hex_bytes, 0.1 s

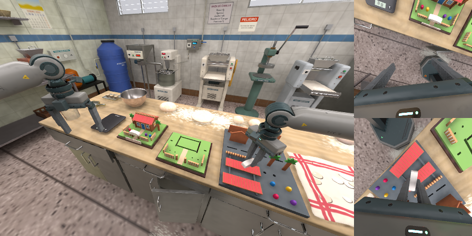R 344 479 333, 1 100 0, -30 0 95, 22. L -410 342 398, 0 100 0, 100 0 9, 128. Base. Camera 595, 0 58 82, 100 0 0

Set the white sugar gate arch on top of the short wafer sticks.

9158797F88057F48A1DDB800800800800800800000800800800
